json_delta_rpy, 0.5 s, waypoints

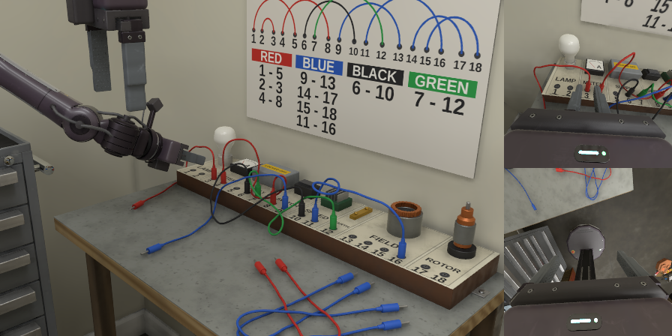R 303 -52 379, 0 0 -100, 0 -100 0, 110. L 618 409 102, 88 18 -43, 22 -97 5, 21. Base. Camera 106 -675 512, 49 80 -34, 85 -52 0

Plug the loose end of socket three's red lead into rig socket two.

{"right": {"position": {"x": 0.1, "y": -0.1, "z": -0.1}}, "left": {"position": {"x": -56.0, "y": 7.8, "z": 50.0}, "rotation": {"roll": -21.0, "pitch": 26.4, "yaw": 0.8}, "grip": 0.24}}
